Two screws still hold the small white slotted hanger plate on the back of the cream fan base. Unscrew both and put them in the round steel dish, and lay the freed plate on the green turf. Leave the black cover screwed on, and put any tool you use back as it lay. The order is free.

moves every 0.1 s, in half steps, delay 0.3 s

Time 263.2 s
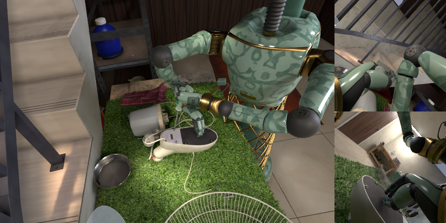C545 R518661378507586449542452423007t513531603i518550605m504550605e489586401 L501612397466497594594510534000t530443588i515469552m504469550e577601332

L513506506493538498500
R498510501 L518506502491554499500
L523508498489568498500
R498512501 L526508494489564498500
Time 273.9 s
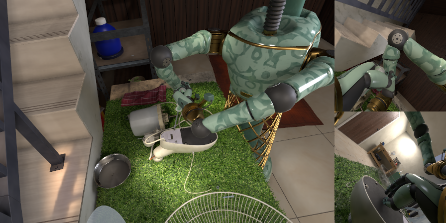C545 R518661378507586449542452423006t513531603i518550605m504550605e489586401 L510614395536513592592508463000t530443588i515469553m504469551e563589345

R498512501 L501508504
Rt500478503 L497510508504490499500
L488508509510466498500
R497514499 L481506507514452497500
Rt501480504 L484506508512454498500
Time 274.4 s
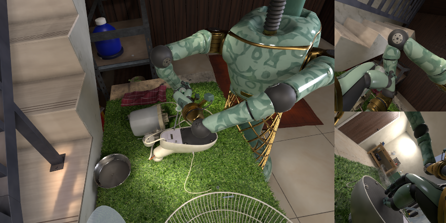C545 R519661379506586449542452423007t512530603i518550605m504550605e489586401 L510614395533513594594509466000t530443588i515469552m505469551e564589344

L487506505512460498500
R496514500t502481504 L484508504512460498500
L482508505512460498500e532566477
L484508502512462498500
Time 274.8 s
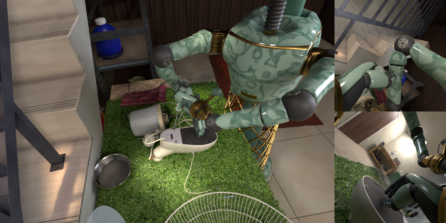C545 R519661379506586450542452423006t512531603i518550605m504550605e489586401 L505613397500506600599511500000t530443588i515469552m505469550e572590335

Rt502479503 L485506501512466498500e532594499
L492506501512474498500e513550506
Rt502478503 L491508504510476498500
L491508504508476499500
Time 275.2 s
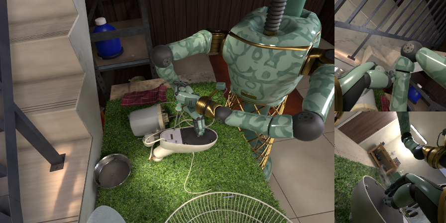C545 R519661379506586450542452423006t512532604i518550605m504550605e489586401 L501612397471501596595510529000t530443588i515469552m505469550e579606332

Rt501477503 L489508498510474498500
L489508498510474498500
L489508498510474498500e488516513
Rt501476503 L489508498510474498500e491524514
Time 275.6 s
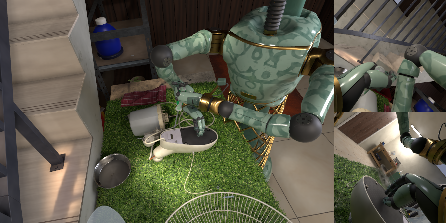C545 R518661379506586449542452423006t512532604i518550605m504550605e489586401 L499612396454497589588509546000t530443588i515469552m505469550e576603333

L488508496510474498500
L479506491515448501500
Rt501475502 L473506485520414501500e448558582
L475508480521408498500e449562601
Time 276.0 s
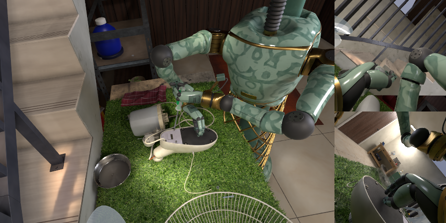C545 R519661379506586449542452423006t512532604i518550605m504550605e489586401 L496611395438494578578507562000t530443588i515469552m504469550e573605336

L483510479518422497500
R497514499t501475503 L492508486513452499500
L497504493508480499500
L500504500502506499500
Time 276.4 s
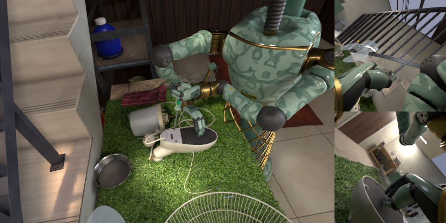C545 R519661379506586449542452423007t512530603i518550605m504550605e489586401 L491610390405487528528498596000t530443588i515469552m505469550e563614354

L507504506498528501500
Rt501475503 L512506515494548500500
L517506521489566500500
Rt501476503 L521506522487574501500e532432426
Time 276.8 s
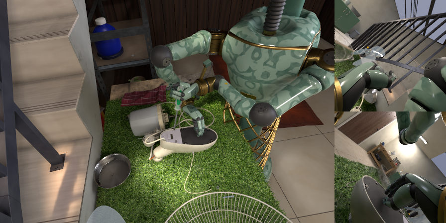C545 R518661378507586449542452423006t513531603i518550605m504550605e489586401 L491610389405487530530497595000t530443588i515469552m504469550e564614353

L524506519487576501500e527414441
R498512501 L523506515489570498500e528438457
L521506509490560497500e531480469
L523504509491556499500e533512474
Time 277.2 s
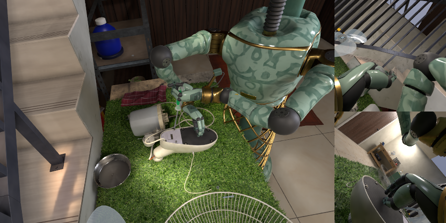C545 R518661378507586449541452423006t513531603i518550605m504550605e489586401 L496611395434491575574506567000t530443588i515469552m504469550e570601337

L520506507491546499500e530532482
Rt500477503 L513506499493536498500e512512493
L511506500493532498500e487468505
L512506504493534498500
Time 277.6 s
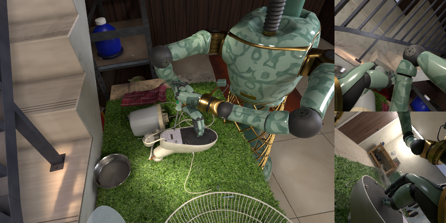C545 R518661378507586450541452423007t513531603i518550605m504550605e489586401 L501612397470498595595509530000t530443588i515469552m504469550e577601332

L515506505493542498500
L519506499491558499500
Rt500478503 L524506495489566498500
L523506493490560497500
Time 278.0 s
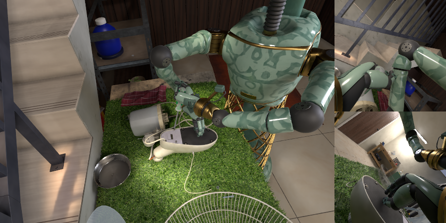C545 R518661378506586449542452423007t513531603i518550605m504550605e489586401 L504612397495504600599510504000t530443588i515469552m504469550e572591335

L518506497493542498500
L511504500497520499500
hold
hold
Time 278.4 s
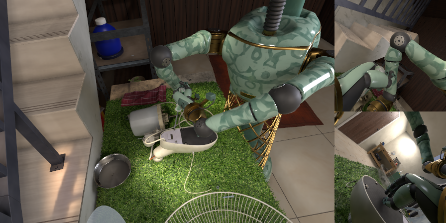C545 R518661378507586450541452423006t513531603i518550605m504550605e489586401 L510613395535512593593508464000t530443588i515469553m504469551e564589345

L501506504
Rt499479503 L500510506502498499500
L492510512506476498500
Rt500479503 L483506511512454498500
